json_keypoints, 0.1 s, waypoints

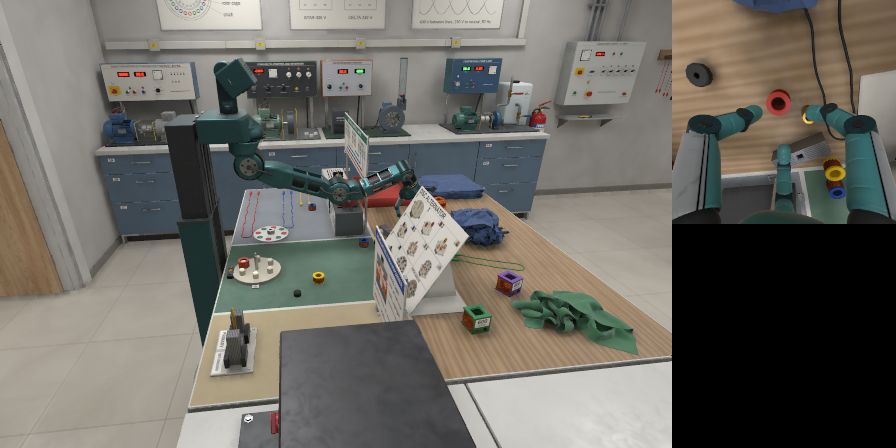R 722 83 83, 9 4 -100, -65 -76 -9, 59, tips 0 -38 153, 33 19 152, -33 19 153. Base. Camera 238 -1368 752, 10 90 -42, 99 -11 -1
{"arm": {"points": [711.4, 78.4, 202.6, 748.0, 113.3, 86.7, 696.7, 53.1, 79.6], "thumb": [0.0, -37.8, 152.5], "index": [32.8, 18.9, 152.4], "middle": [-33.1, 19.1, 152.8]}, "base": [0.0, 0.0, 0.000]}

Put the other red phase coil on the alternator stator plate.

{"arm": {"points": [723.4, 89.2, 187.0, 761.4, 122.5, 71.3, 709.6, 63.7, 64.1], "thumb": [0.0, -38.0, 152.5], "index": [33.1, 18.5, 152.3], "middle": [-33.1, 19.3, 152.7]}, "base": [0.0, 0.0, -0.001]}
